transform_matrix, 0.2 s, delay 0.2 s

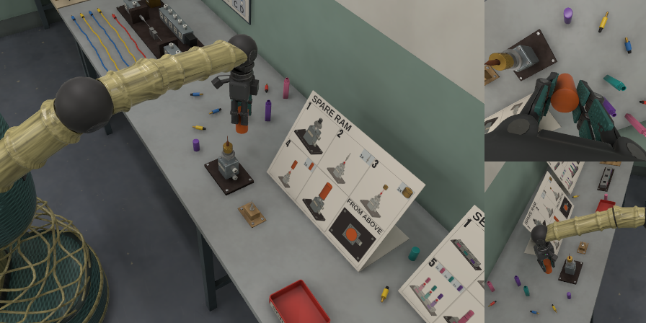R 865 50 151, 0 0 -100, 37 93 0, 36. Base. Camera 702 -1033 1130, 10 67 -74, 99 -15 0
matrix: -0.929 0.370 -0.005 0.865 0.370 0.929 -0.003 0.050 0.003 -0.004 -1.000 0.151; gripper: 0.036
base: 0.000 0.000 0.000

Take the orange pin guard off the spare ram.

matrix: -0.772 0.635 -0.001 0.871 0.635 0.772 0.001 0.058 0.002 0.001 -1.000 0.078; gripper: 0.026
